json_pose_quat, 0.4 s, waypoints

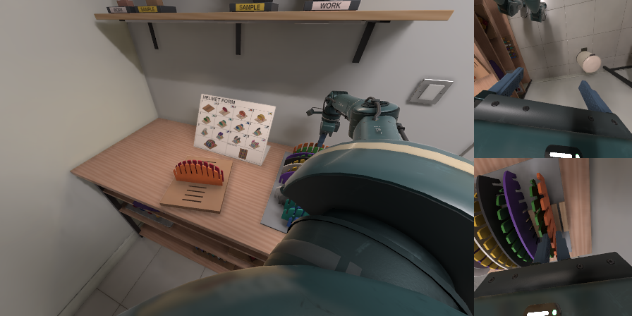R 260 -787 135, -1 0 -100, 36 -93 0, 13. L 271 330 458, 1 0 -100, 0 100 0, 110. Base. Head -45 41. Camera 89 -60 585, 54 -54 -65, -71 -71 0
{"right": {"position": [0.260, -0.787, 0.135], "rotation": [0.000, -0.983, -0.184, 0.005], "gripper": 0.013}, "left": {"position": [0.271, 0.330, 0.458], "rotation": [0.004, 0.000, 1.000, 0.001], "gripper": 0.110}, "base": [0.000, 0.000, 0.000], "head": [-0.784, 0.707]}

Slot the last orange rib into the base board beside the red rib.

{"right": {"position": [0.260, -0.787, 0.127]}, "left": {"position": [0.272, 0.331, 0.458], "rotation": [0.000, 0.000, 1.000, 0.000]}, "base": [-0.001, -0.001, 0.000], "head": [-0.781, 0.706]}
